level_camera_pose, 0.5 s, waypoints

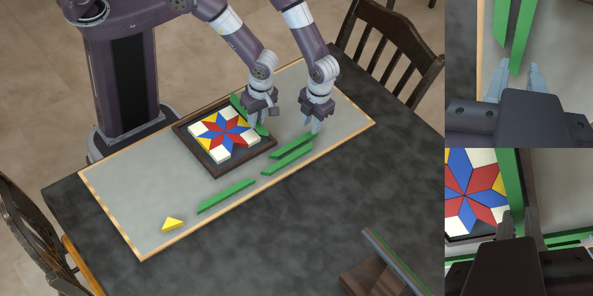R 136 1416 1227, -2 100 0, 84 1 55, 19. L 297 1428 1225, -1 100 0, -62 -1 78, 29. Base. Camera 1488, 2 78 62, 100 -3 0
R534854557498600500584501555019 L574857556499600500438499578029 B500500500

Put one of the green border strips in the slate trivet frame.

R536856558499600500581500558012 L576859557500600501441499580029
